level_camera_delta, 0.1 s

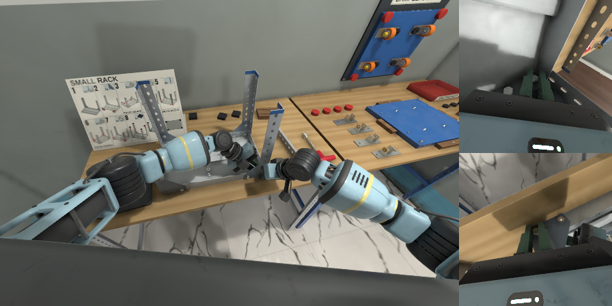R 131 551 363, -35 86 37, -93 -30 -20, 12. L 116 551 395, 73 68 -9, 68 -72 15, 12. Base. Head 5 49. Camera 575, 0 75 66, 100 0 0

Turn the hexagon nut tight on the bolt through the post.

R501503499494501523488 L500499500500500500488 B500500500 E500500
